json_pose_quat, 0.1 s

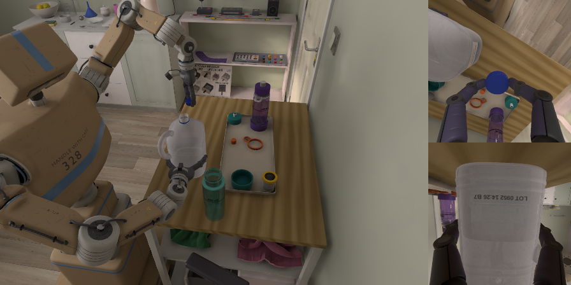R 413 145 87, -9 97 -21, -100 -9 0, 126, tips 0 -75 145, 0 71 147. L 395 348 216, 0 -1 -100, -50 87 -1, 35, tips 0 22 145, 0 -30 146. Base. Camera 658 -609 847, -13 74 -66, 99 15 -3
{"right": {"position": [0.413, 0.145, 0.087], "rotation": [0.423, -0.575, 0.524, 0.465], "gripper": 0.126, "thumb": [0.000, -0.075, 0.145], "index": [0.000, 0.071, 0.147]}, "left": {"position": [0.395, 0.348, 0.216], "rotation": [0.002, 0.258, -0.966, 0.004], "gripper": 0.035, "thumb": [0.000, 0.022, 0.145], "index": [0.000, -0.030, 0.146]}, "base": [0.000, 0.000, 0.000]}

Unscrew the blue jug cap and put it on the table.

{"right": {"position": [0.413, 0.144, 0.086], "rotation": [0.423, -0.574, 0.524, 0.465], "gripper": 0.114, "thumb": [0.000, -0.048, 0.151], "index": [0.000, 0.035, 0.152]}, "left": {"position": [0.399, 0.349, 0.185], "rotation": [0.001, 0.025, -1.000, 0.000], "gripper": 0.020, "thumb": [0.000, -0.009, 0.129], "index": [0.000, 0.018, 0.121]}}
